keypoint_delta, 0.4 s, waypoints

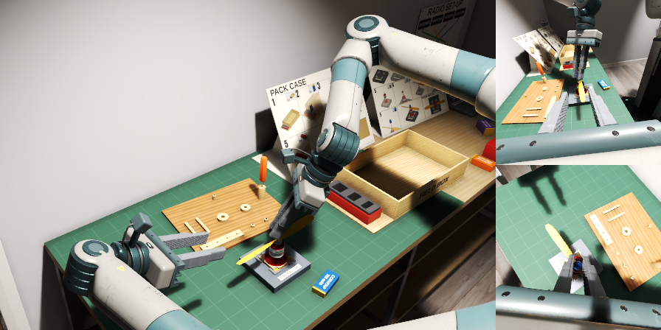R 98 715 806, -41 91 1, 3 0 100, 19. L -46 651 679, 70 37 61, 66 0 -75, 45. Base. Camera 835, 3 56 83, 100 -5 0

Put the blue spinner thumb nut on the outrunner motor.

R500501501500501483500501513 L500500501500500499500500499 B500500501
